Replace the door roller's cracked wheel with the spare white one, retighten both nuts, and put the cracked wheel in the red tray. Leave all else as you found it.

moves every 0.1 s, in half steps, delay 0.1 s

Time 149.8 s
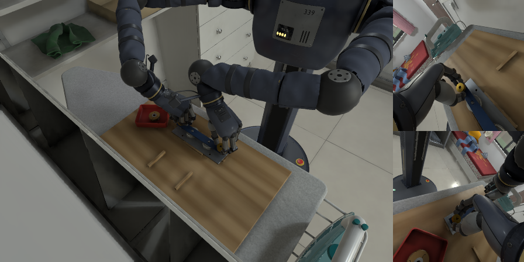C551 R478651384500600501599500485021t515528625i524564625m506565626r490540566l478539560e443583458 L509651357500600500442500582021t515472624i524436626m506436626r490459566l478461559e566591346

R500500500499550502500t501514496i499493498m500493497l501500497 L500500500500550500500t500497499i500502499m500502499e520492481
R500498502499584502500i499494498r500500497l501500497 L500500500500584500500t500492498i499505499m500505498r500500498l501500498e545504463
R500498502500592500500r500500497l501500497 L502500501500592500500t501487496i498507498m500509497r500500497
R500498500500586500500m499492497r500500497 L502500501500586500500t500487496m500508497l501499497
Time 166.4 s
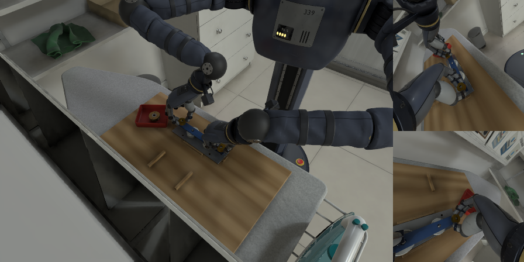C551 R479652384500600500400500507018t512531624i524564625m506563625r490543556l478542551e447586438 L509652356500600500565500424017t516469624i524435626m505440624r490458556l478458551e602594327

Rt508513497i498492498 L503498503500512500500m501501500r500499500
hold
hold
hold
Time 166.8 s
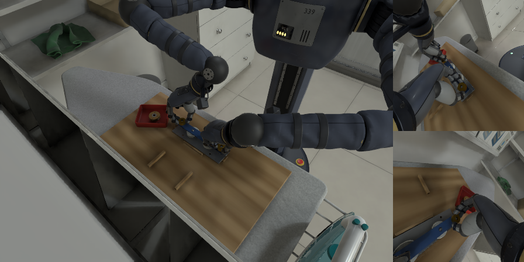C551 R479651384500600500401500516018t515530624i524563625m507563625r490543556l478542551e449583433 L509652356499600501557501418017t514470624i523436626m506440624r490457556l478458551e599597328

R500500500500496500500t504510497i499494498m500496498e499490502 L502500501498496499500t500491498i500508498m500501500
R500500502500484500500t501503499i500498499m500498499e497478507 L502500501498484499500t500497499i500502499
R500498502500458500500t500499500i500501500m500501500e493468522 L504500501498456499500t500501500i500499500m500500499
R500498502500434500500t500498500i500502500m500502500 L504500501498432500500t501502500i499497500m500498500
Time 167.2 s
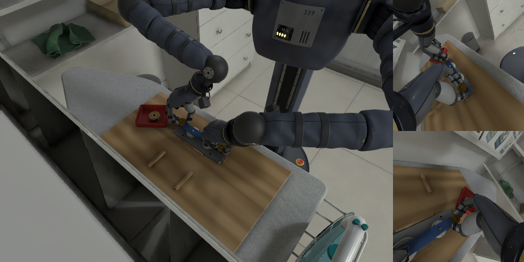C551 R479652384500600501400500501020t515529624i524564625m506563625r490543556l478542551e448579435 L509652356500600500569500427019t513471624i524435625m506439625r490457556l478458551e601595327

R502498501500446500500t499497500i500503500m500504500 L502498501500444500500t501503500i500496500m500497500
R502498501500476500500t499496500i500504500m500504500 Lt501504500i500495500m500497500
Rt500495500i499506500m500506500r500498504l500499504 L500500498500494500500t501506500i500496500m500493500r500502503l501502502
Rm500504500r500499503l500499503 Lt501504500r500501503l500501503
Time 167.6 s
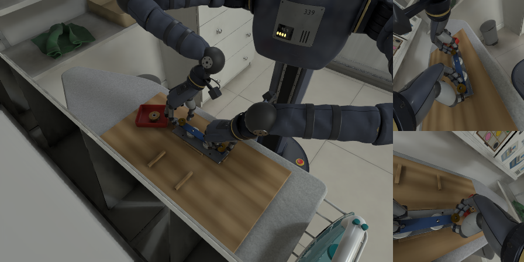C551 R479651384500600501403500476029t515525624i524569625m507569625r490543557l478541552e447578440 L509652357501600500584500446029t514476624i523430626m506433625r490457557l478459551e605592326

Ri500502500r500498506l501498506 Lt501502500i500499500r500502507l500502506
Rr500499504l501499503 Lt501500500r500500504l500501504
Rt500505500i500495500m500495500r500499506l501499505 Lt501495500i501506499m500504500r500501506l501501505
Ri500495500 Li501506499
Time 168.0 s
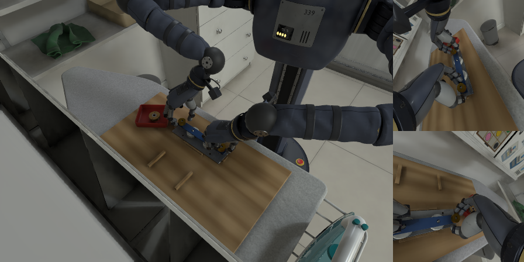C551 R479651384500600501403500477031t515524624i524570625m507570625r490541563l479539557e447578440 L510652357500600500584500446032t515477624i524430625m506430625r490459563l478461557e605592326

R500502498i500495500m500495500 L502500500i500505500m500504500
Rt500504500i500495500m500495500 L502500501500502500500t500497500i500503500m500504500
R500500500500502500500i500495500m500496500 Lt500497500i500504500m500504500
Rt500504500i500499500m500499500 Lt500497500m500504500
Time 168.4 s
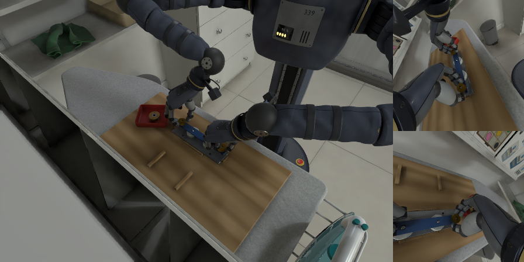C551 R479651384500600501403500477021t515528624i524565626m507564626r490541566l479539560e447578440 L510652357500600500584500446022t515472624i524436625m506436625r490460566l479461559e605592326

R500500500500510500500t500505499i499497499m500497499 L502500501500510502500t500499500i499500500m500501500
R500500500500528500500t501512496i499493497m499494497r500500497l500500498e509500475 L502500500500530502500t500492498i499503499m500503499r500500499l500500499
R500500500500544500500t502519494i498490497m499490496l501500497 L502500500500544500500t501484495i499507498m500506497r500500497l500500497
R500500500500552500500r500500497 L500500500500550500500m500508496l501500497
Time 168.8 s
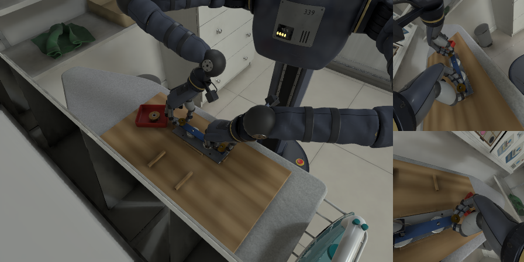C551 R479651384500600500400500491019t514530624i524563625m506564625r490541564l479539558e447578438 L510651357500600500576500434020t516471624i524436625m506436625r490460565l479461559e605594326

R500498500500544500500t504519494i498490497r500500497l501501497 L500500502500544500500t500484495i499510497m500509496r500500497
R500498502500524500500 L500500502500526500500i498511497m500508497r500500497l501499498
R500498502500508500500t506517495i499492498r500500497l500500498 Lt498489497i498508498m500505499l500500498
Rt506519494i498492498r500501497l500500498 Lt498488497i498508498r500500497l500500498
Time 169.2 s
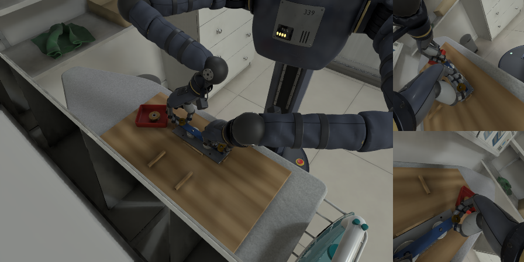C551 R479652384500600500401500516017t512530624i524562625m506563625r490541561l479540555e449580432 L510652357500600501557501418018t517470624i524436625m506438624r490460561l479460555e599597328

Rl500500498 Lt498485496i499509497m500506498l500500498
R500500502500498500500t504511497i499495498m500494498r500500499 L500500500500498500500t499491497i499506498m500504498
R500500502500492500500t501502500i500499500m500499500r500499501l500500501 L500500500500492500500t500499500i500501500m500501500r500500501l500500501
R500498502500478500500t500499500i500501500m500501500 L500500502500476500500t500501500i500498500m500499500
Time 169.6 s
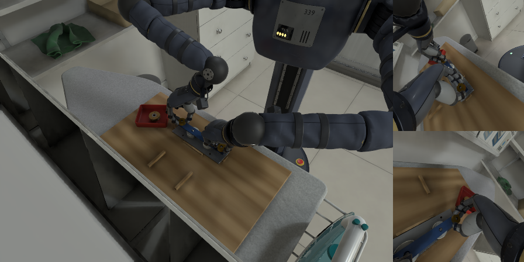C551 R479651384500600500401500513018t513530624i525563625m506563625r490541559l479540553e449580433 L510652357500600501559501419019t517471624i524436625m506438625r490460559l479460554e600597328

R500500502500448500500t500497500i500502500m500503500e491484531 L502500500498448499500t500502500i500497500m500497500e534474488
R500500502500432500500t500497500i500503500m500504500r500500501 L502500500498434499500t500503500i500496500m500496500
R500498502500454500500t500495500i500506500m500506500r500500502l501500501 L500498502500454502500t500505500i500494500m500494500r500500501l501500501
Rt501496500i499506500l501499502 Lm500494500r500500502l500500502
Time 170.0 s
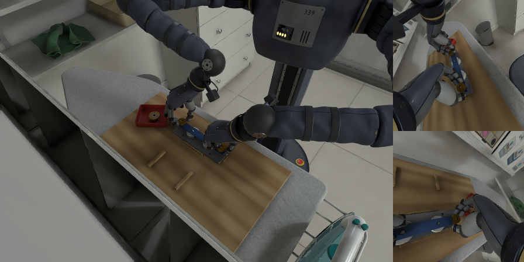C551 R479651384500600501403500477026t513526624i525567626m506568625r490540560l478540555e447578440 L510652357500600500584500446028t516474624i524431626m506433625r490460561l479460555e605592326

Rt502497500r500499503l501499503 Lt499503500i500498500m500496500
Rr500500502 Lm500499500r500500502l500500502
Rr500500502l500500502 Lr500500502l500500502
Rr500500502l500500502 Lr500500502
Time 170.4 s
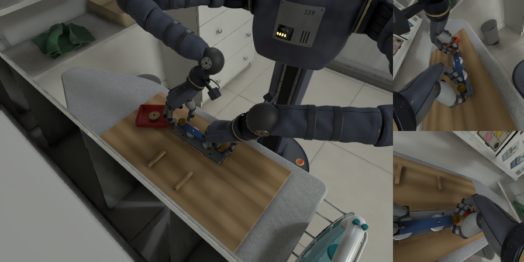C551 R479651384500600501403500476032t514523624i524571625m506570625r490540563l479539557e447578440 L510652357500600500585500447033t516477624i524429625m506429625r490460563l478461557e606592326

Rr500500502 L500498502r500500502l500500502
Rr500500502 L500498502
hold
hold
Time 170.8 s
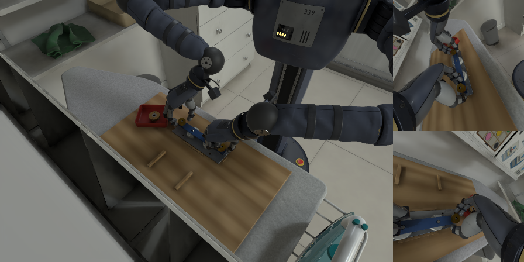C551 R479651384500600501403500477033t515523624i524571626m506570625r490540566l479539559e447578440 L510651357500600500584500446033t516477624i524429625m506429625r490460565l478461559e606592326

Rt500499500i500501500m501501500 Lt499501500i500499500m500499500
R500494500t500493500i500507500m501507500 L500494500t499507500i500493500m500493500
R500486500m500507500 L500486500
R500472502500498500500 L502472500500498500500e500474498
R501460504500494500500 L506460501500496498500e503466497
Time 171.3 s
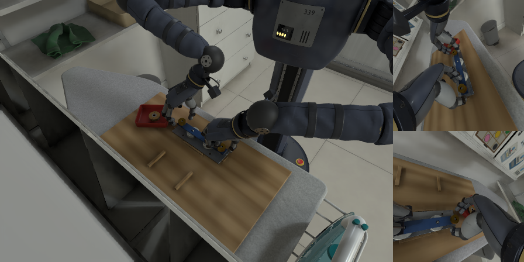C551 R479648384500600500403500476046t514517624i524578626m506577625r490540566l479539559e447576441 L510649357500600500585500447046t515483624i524423626m506422625r490460565l478461559e606590326

R499450513500488500500 L513450501500488500500
R495446522500480500500 L521446501500480500500
R494442528500472500500e488472573 L529442499500472500500
R494442534500468500500e491476584 L535442500500466500500
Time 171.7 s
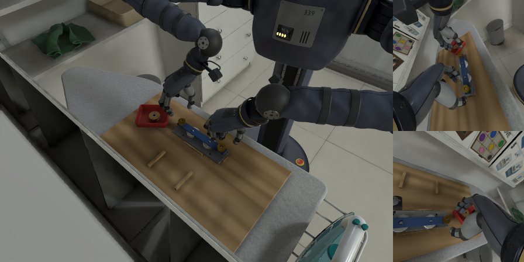C551 R478637388500600500407500463047t514516624i524578626m506578625r490540566l479539559e445571452 L514637357500600500591500459047t515484624i524422626m506422625r490460565l478461559e611581325

R494442536500466500500e493484594 L537442500500464500500
R494442536500464500500e499496599 L535442500500466500500
R493444530500466500500e502500596 L533442499500466500500
R492462520501476498500 L531450499500470498500
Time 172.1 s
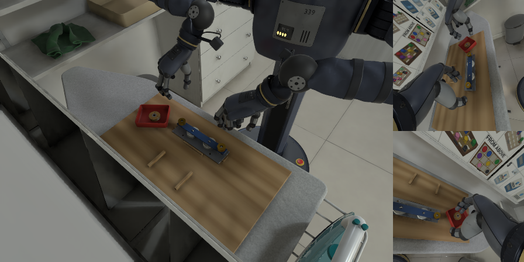C551 R477625395500600500420500440047t514516624i524578626m506578625r490540566l479539559e444569472 L521625357499600500599501484047t515484624i524422626m506422625r490460565l478461559e621570325

R496482507 L518470500501482498500
hold
R500502498
L500500498500500500500
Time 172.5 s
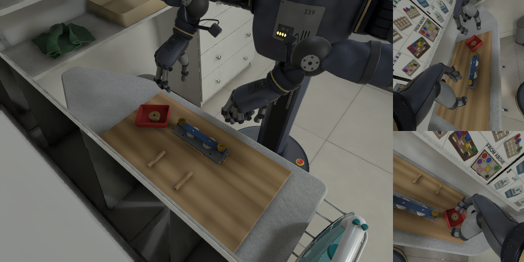C551 R476623396501600501423501437047t514516624i524578626m506578625r490540566l479539559e445570475 L524621357500600500600500492047t515484624i524422626m506422625r490460565l478461559e623568326

L500500502
hold
hold
hold
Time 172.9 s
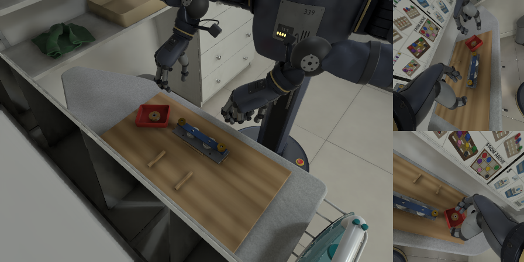C551 R476623397501600501422501437047t514516624i524578626m506578625r490540566l479539559e445570475 L524621357500600500600500492047t515484624i524422626m506422625r490460565l478461559e623568326

hold
hold
hold
hold
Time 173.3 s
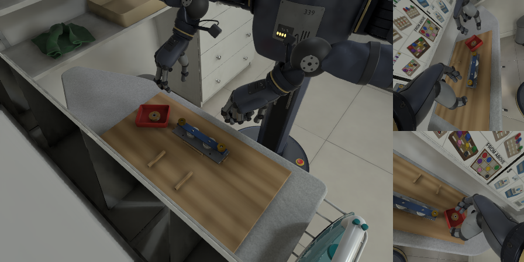C551 R476623396501600501422501437047t514516624i524578626m506578625r490540566l479539559e445570475 L524621357500600500600500492047t515484624i524422626m506422625r490460565l478461559e623568326

hold
hold
hold
hold
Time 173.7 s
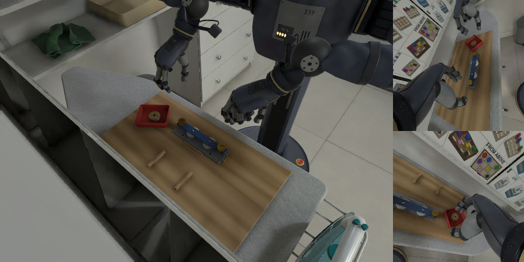C551 R476623396501600501422501437047t514516624i524578626m506578625r490540566l479539559e445570475 L524621357500600500600500492047t515484624i524422626m506422625r490460565l478461559e623568326

hold
hold
hold
hold
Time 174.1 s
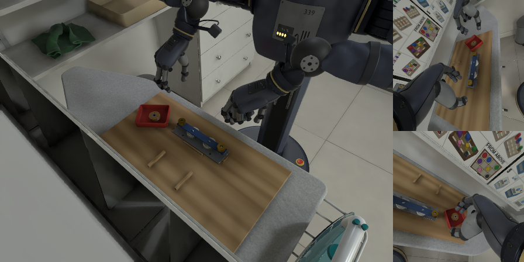C551 R476623396501600501422501437047t514516624i524578626m506578625r490540566l479539559e445570475 L524621357500600500600500492047t515484624i524422626m506422625r490460565l478461559e623568326

done
